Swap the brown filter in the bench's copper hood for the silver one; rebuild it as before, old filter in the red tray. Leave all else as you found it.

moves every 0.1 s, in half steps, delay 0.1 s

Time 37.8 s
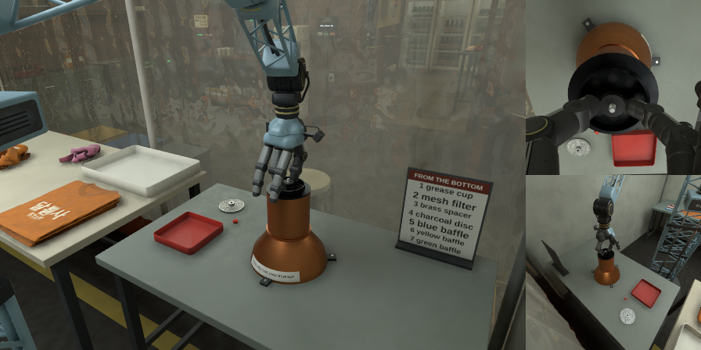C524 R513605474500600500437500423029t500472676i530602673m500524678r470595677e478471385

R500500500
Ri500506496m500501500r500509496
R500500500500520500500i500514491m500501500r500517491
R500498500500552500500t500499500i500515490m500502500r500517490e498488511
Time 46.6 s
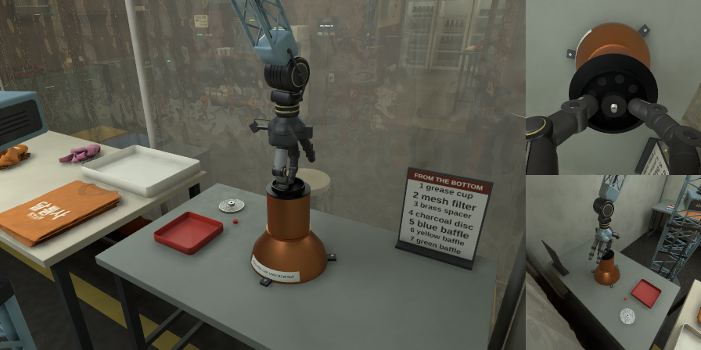C524 R513605474500600500549500587036t500469676i530625657m500528678r470624657e462440432

R500500500500612500500
R500498500500612500500e478496548
R500500500500612500500
R500500500500612500500
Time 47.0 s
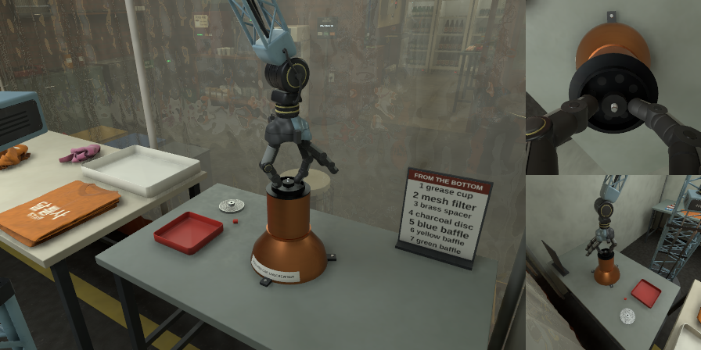C524 R513605474500600500596500527036t500469676i530625657m500528678r470624657e457439443

R500500500500612500500
R499500502500612500500
R498502499500612500500
R498502499500612500500
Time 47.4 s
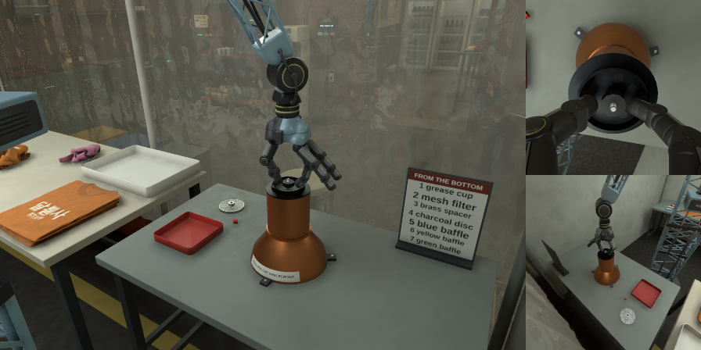C524 R513605474500600500587500451036t500469676i530625657m500528678r470624657e452439453

R500502500500612500500t500503500m500498500
R499502502500612500500t500506500m500495500
R500502500500598500500e480514544
R498502499500558500500t500505500m500495500
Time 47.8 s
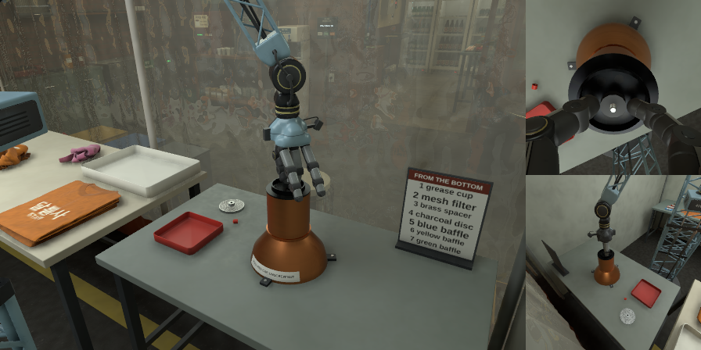C524 R513605474500600500527500404030t500472676i530625657m500526678r470624657e447441464

R501500498500508500500t500509497i500498502m500487496r500499502
R501500498500450500500t500521491i500494505m500469486r500496503
R501500498498408499500t500530486i500493506m500457477r500493506
R501498498498388499500t500527488i500492506m500462481r500492506
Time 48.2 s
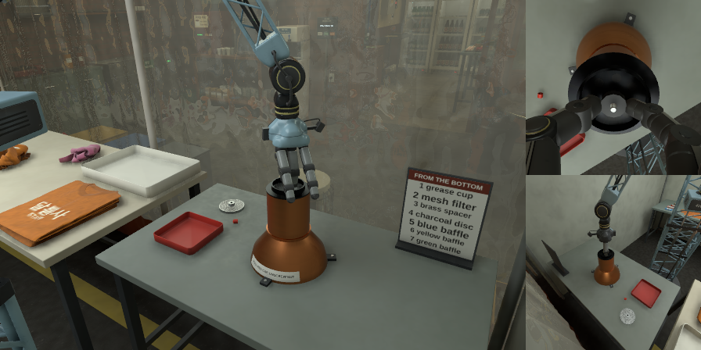C524 R513605474500600500532500405025t500475676i530621660m500523677r470622659e447442465

R502498501500386500500i500492506m500462481r500492506
R502498501500386500500i500492506r500492506
R502498501500388500500t500526489i500492505r500492505
R501498503500388500500i500492505r500492505e527494439
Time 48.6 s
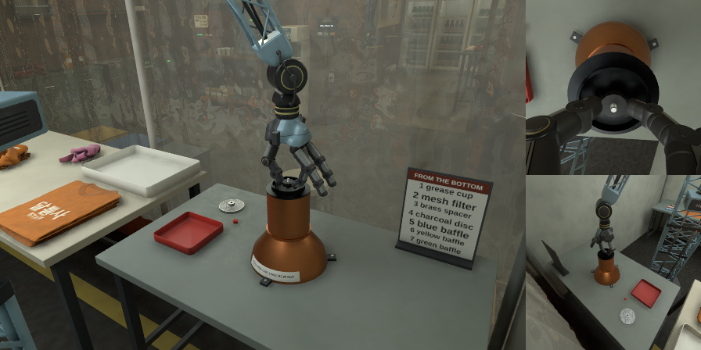C524 R513605474500600500590500456024t500475675i530612667m500523677r470613666e451440456

R501498503500386500500i500492505r500492505
R499498502502386501500i500492505r500492505
R499498502502388501500i500492505m500463482r500492504
R498498503500388500500i500492504r500492504
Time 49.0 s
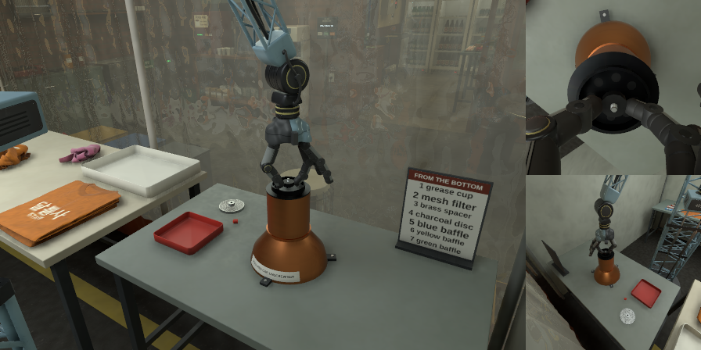C524 R514605473500600500591500541024t500475675i530602673m500523677r470602673e458440442

R498496503500388500500r500493504
R496498502500388500500
R496498502500388500500t500525489i500497501
R495498501500388500500
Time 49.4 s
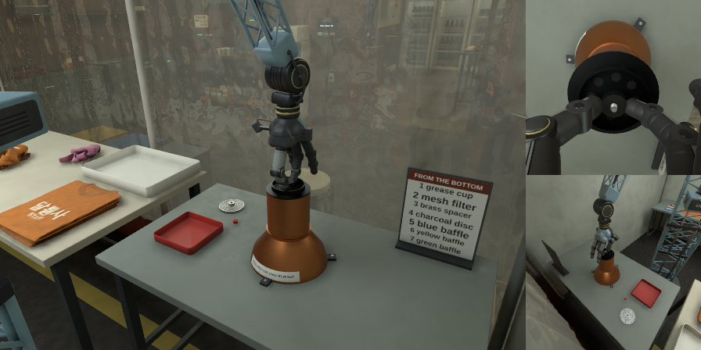C524 R514605474501600500544500590024t500475675i530596676m500523677r470596676e461441434

R495498501499388502500
R495498501499388502500
R493498500500388500500
R494496499500390500500e521520438
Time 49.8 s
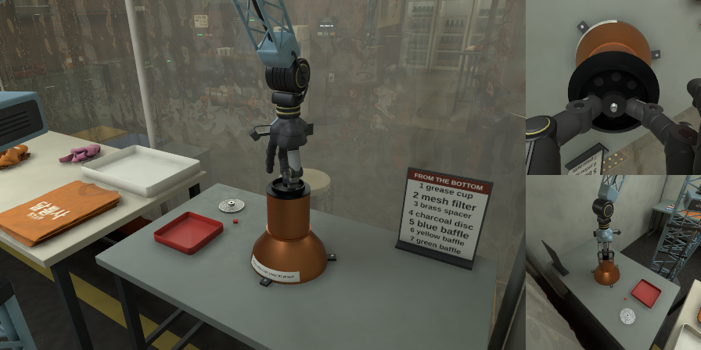C524 R514605474500600500459500591024t500475675i530594676m500523677r470595676e466444421

R494498499500392500500
R494498499499394502500
R495498497500396500500
R495498497500400500500
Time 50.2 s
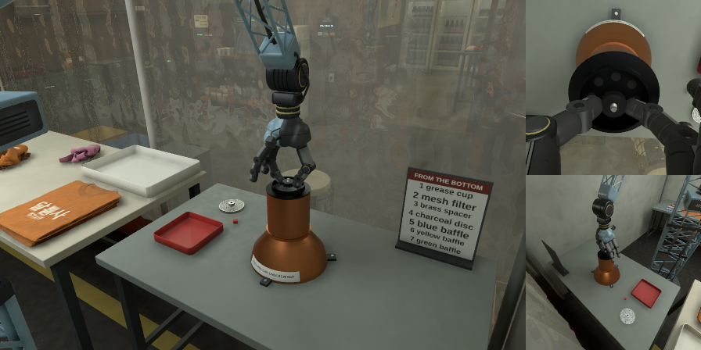C524 R514605474500600500412500547024t500475675i530594676m500523677r470595676e470448413

R495496497498402499500
R496498495498402499500e514526454
R496498495498402499500e516534447
R496498495500404500500e523560420
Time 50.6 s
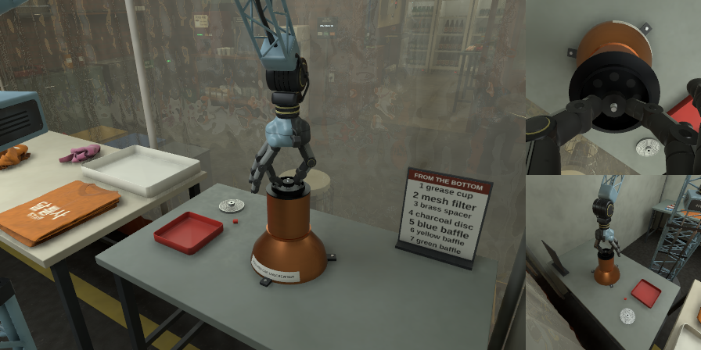C524 R514605475500600500402500480024t500475675i530594676m500523677r470595676e473453404

R496498495500406500500e526586403
R499496495500412500500e521582412
R499492495500440500500
R499488495500472500500
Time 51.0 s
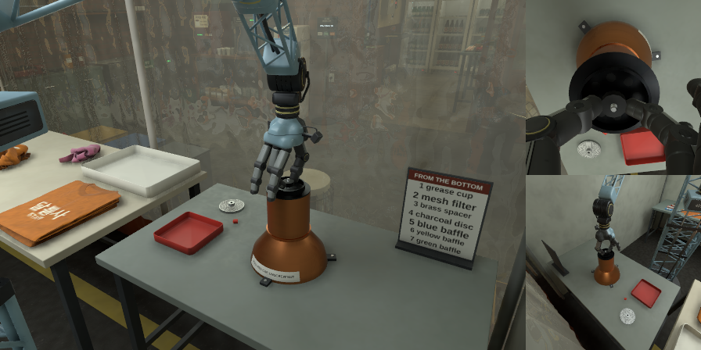C524 R513605474500600500433500426024t500475675i530594676m500523677r470595676e477467388

hold
hold
R499500497
hold
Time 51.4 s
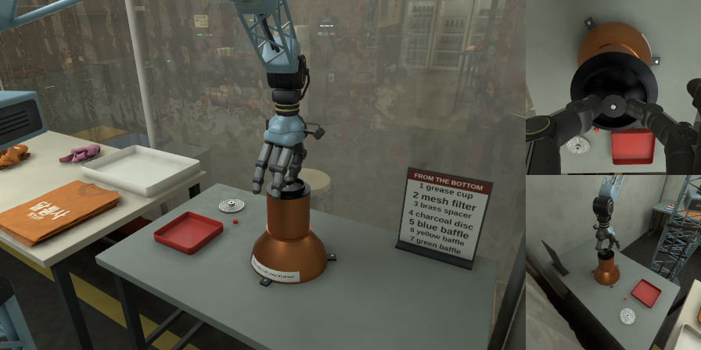C524 R513604474500600500438500422024t500475675i530594676m500523677r470595676e477468386

hold
R500490496t500526489m500462481
R500478496
R499464497e492480490
R497458498500504500500e491476492
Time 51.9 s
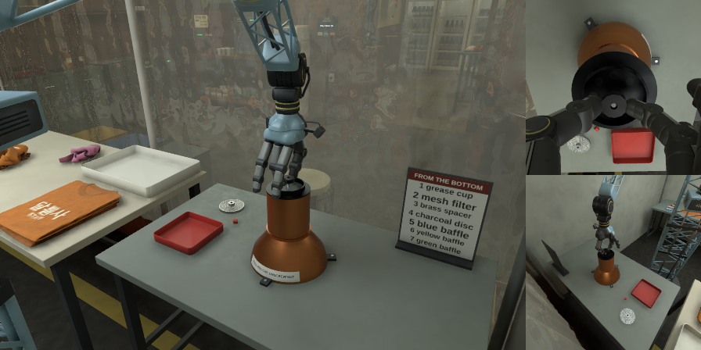C524 R513602474500600500438500422024t500475675i530594676m500523677r470595676e477467386

R488464504500512500500e491476499
R477476514499524502500
R461492530499540502500
R450502540500554500500
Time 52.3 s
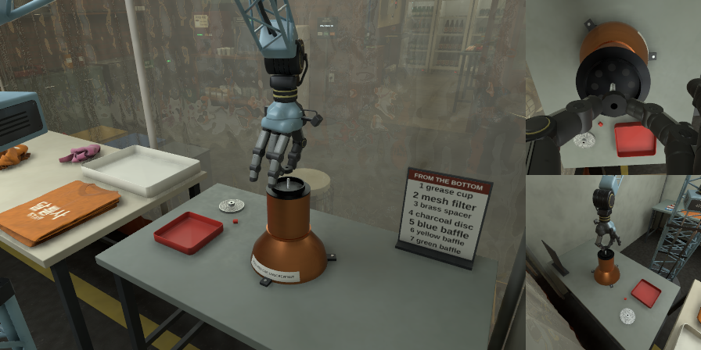C524 R512595475500600500432500427024t500476675i530594676m500523677r470595676e475462385

R440508548500564500500e496472553
R437506550499568502500e495474558
R434506551499572502500e492474563
R436506552500572500500e489472568
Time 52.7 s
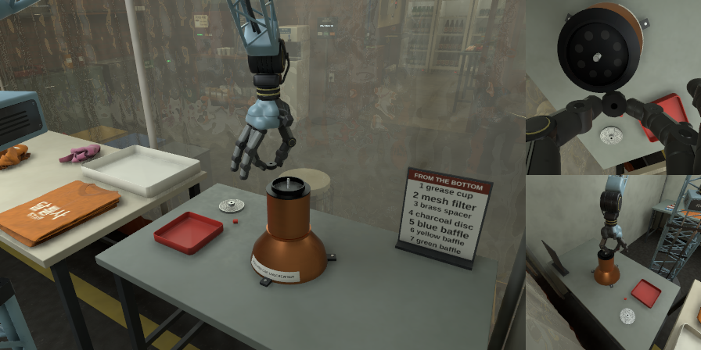C524 R499596485500600500406500466024t500476675i530594676m500523677r470595676e473455399

R437512550500574500500
R441518546500574500500
R450528540501574503500
R456536534501572503500e493500561
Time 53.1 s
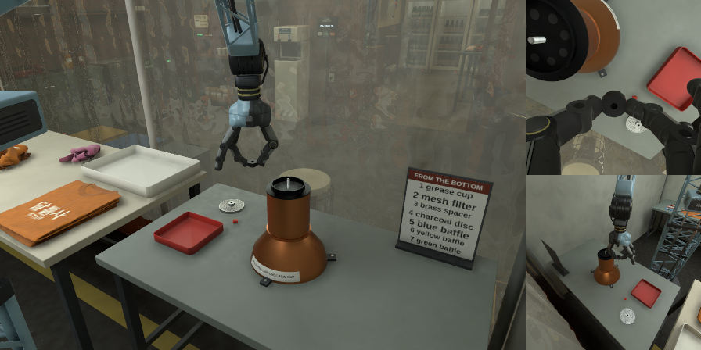C524 R488598494501600500401501511024t500476675i530594676m500523677r470595676e471451410

R467546524500572500500e496510561
R472556518500572500500
R482568515500574500500
R488576512502574501500
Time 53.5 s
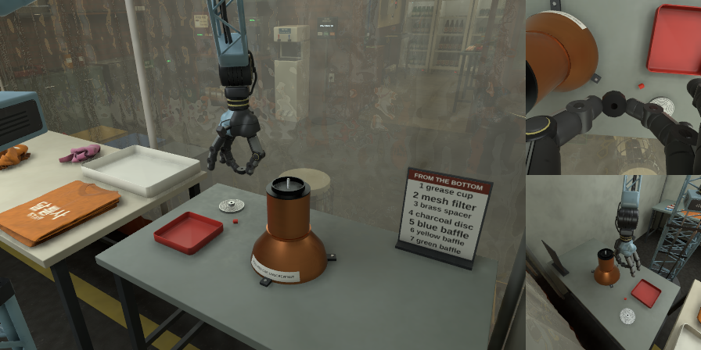C524 R481607499500600500418500558024t500476675i530594676m500523677r470595676e470452423

R491580506500574500500e501538559
R493582503500572500500
R493582503500572500500
R493584503501572498500
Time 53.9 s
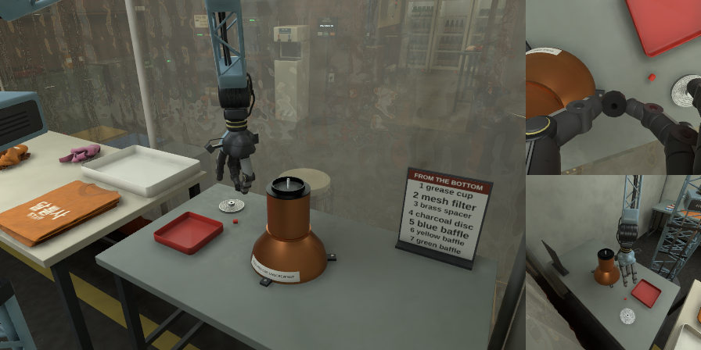C524 R479623501500600499458500591024t500476675i530594676m500523677r470595676e470459435

R494582506501574498500
R494582506500574500500e491550565
R495582504500574500500e491554560
R495582501500570500500
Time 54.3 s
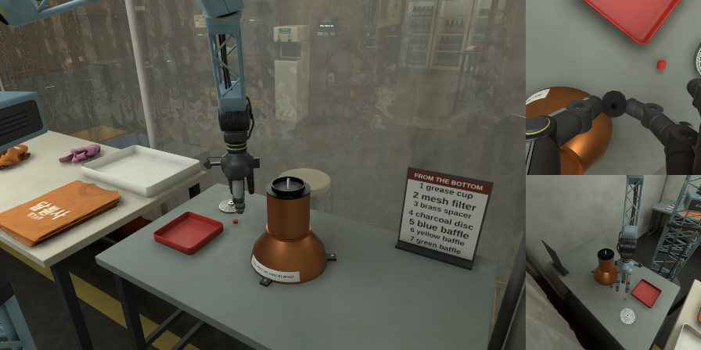C524 R478640502500600500508500600024t500476675i530594676m500523677r470595676e468468449

R495574504501562498500
R495566504501552498500
R496560502501534498500
R498560499500518500500
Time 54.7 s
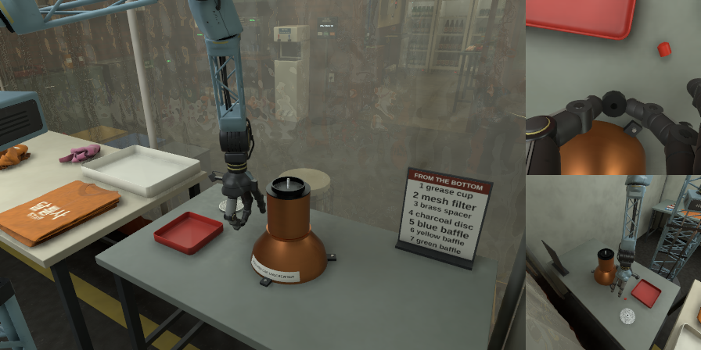C524 R477655503500600500550500587024t500476675i530594676m500523677r470595676e466479460

R500546500
R500528500t500520492m500469486
R500512500t500508498m500487496
R500504500501500498500t500499500m500500501
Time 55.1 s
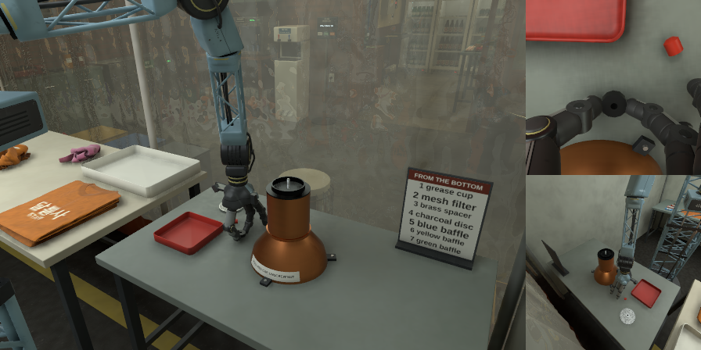C524 R477665503499600499557501582024t500475675i530594676m500523677r470595676e466487464

Rm500501500
Rt500499500
Rm500500499
Rt500498499m500501499
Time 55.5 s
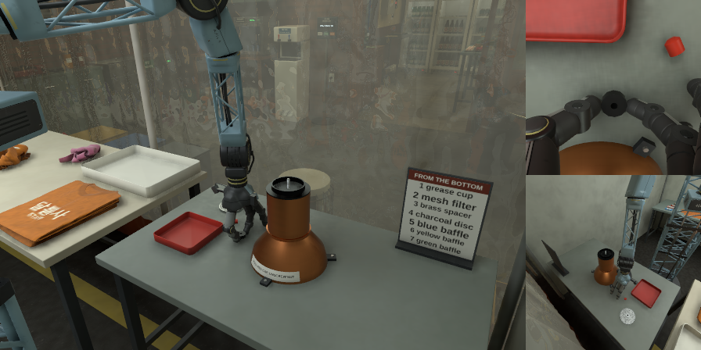C524 R477665503500600500557500582029t500473676i530594676m500525678r470595676e465487465

Rt500494500i500509496m500504500r500508496
Rt500493500i500519489m500505500r500517491
Rt500493500i500520489r500517490
Rt500494500i500518488m500502500r500516490
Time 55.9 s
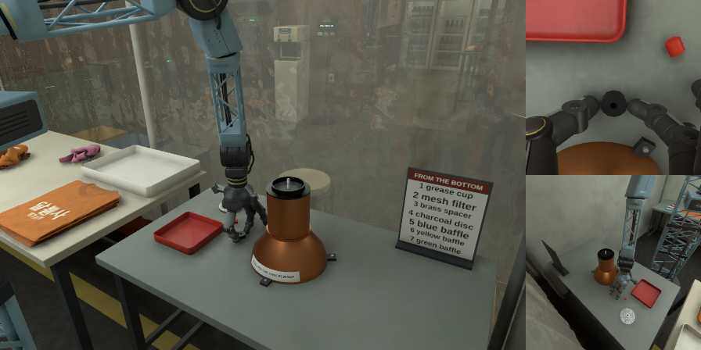C524 R477665503500600500557500582035t500470675i530602673m500528678r470602673e465487465

Rt500497500i500513490r500512491
Rt500499500i500510492m500499500r500512490
Rt500508499i500503498m500489497r500505496
Rt500516496i500494505m500477493r500497502
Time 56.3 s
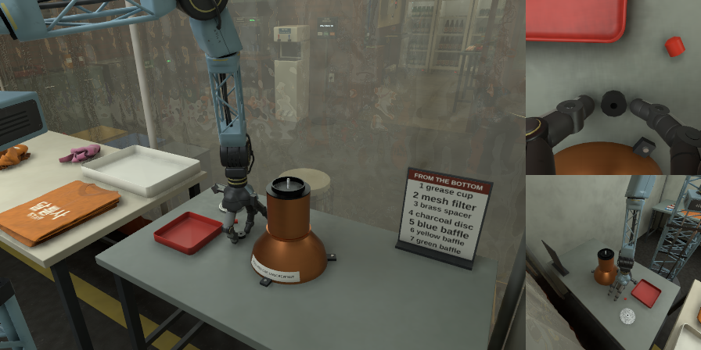C524 R477665503500600500557500582042t500465675i530622659m500530678r470620661e465487465

Rt500499501i500501499m500502501r500503498
R500492500t500497501m500505502
R500480500i500504497r500504497
R501458498t500499501i500502498m500504501r500502498e504464482
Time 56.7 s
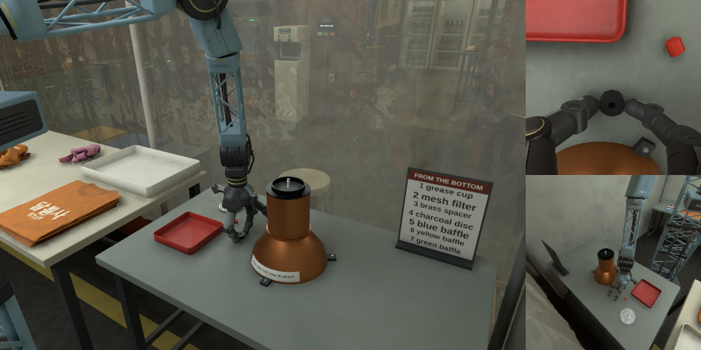C524 R477665503500600500557500582033t500469675i530622659m500525677r470622659e465487465

R506430494500504500500i500501499m500504501
R514406488500508500500t500498500m500506500
R522392483500514500500t500494500i500504497m500508500
R524386480499516502500t500491500m500510500
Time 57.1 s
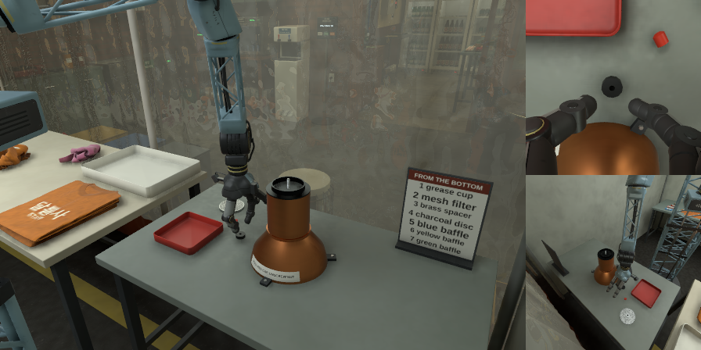C524 R479653502501600500559500581039t500468676i530622659m500530678r470624657e465476461

R528384477499516502500t500489500i500502498m500511500e503410427
R529384475499516502500t500489500m500511500
R529386475499518502500
R530384478499518502500
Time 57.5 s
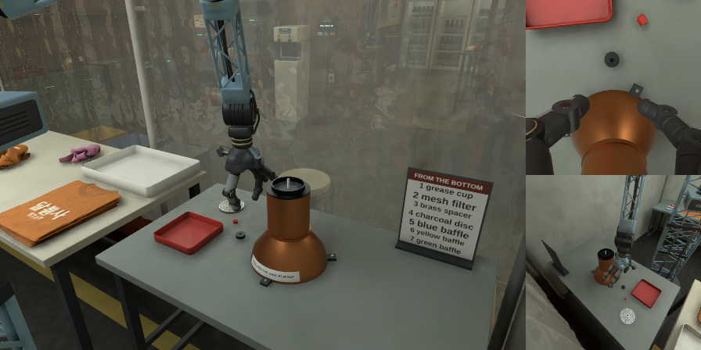C524 R484630497501600500567500574060t500457676i530625657m500541678r470624657e465457448

R531386477499516502500
R540392468499518502500e486432426
R552406457499518502500
R568426446499518502500
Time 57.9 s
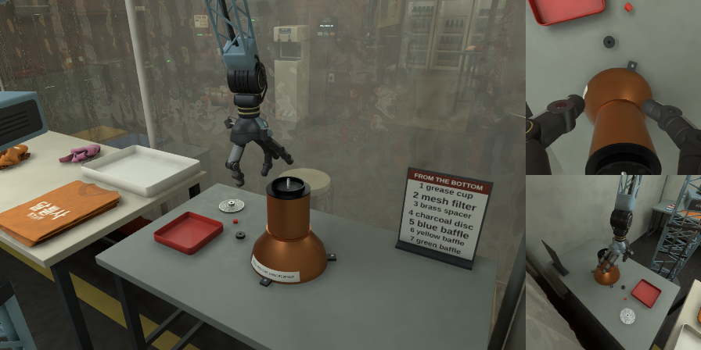C524 R490607492500600500576500565069t500453676i530625657m500545678r470624657e461441436

R582450435500518500500
R584472434502518501500
R577486439500514500500e519512441
R559498454499510502500e518518459
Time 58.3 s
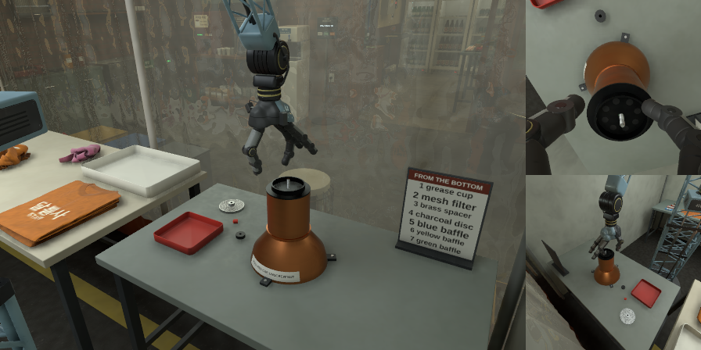C524 R505596480500600500583500555069t500453676i530625657m500546678r470624657e461436422

R533512473500506500500e513518482
R515516490e508514498
Re505506503
R500502500
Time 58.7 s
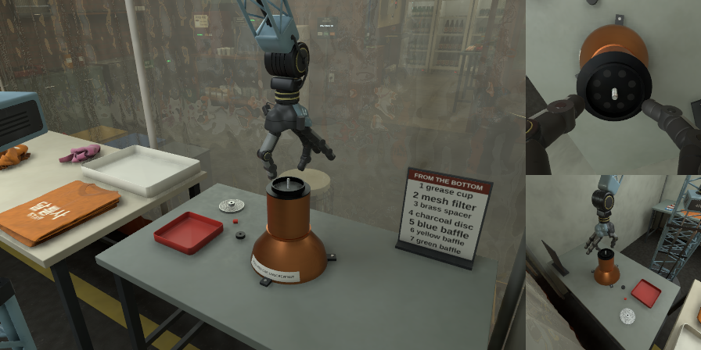C524 R513597474499600500586500551069t500453676i530625657m500546678r470624657e464440417

hold
hold
Rt500499500
Rt500494502i500496504m500506502r500496503
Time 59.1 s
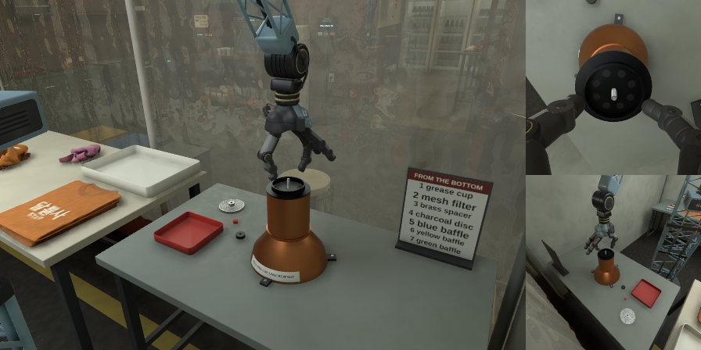C524 R513597474500600500586500551069t500453676i530625657m500546678r470624657e465440417

Rt500480504i500486511m500519504r500486511
Rt500466503i500475517m500529503r500475517
Rt500464499i500471517m500537498r500471517
Ri500478512r500478512
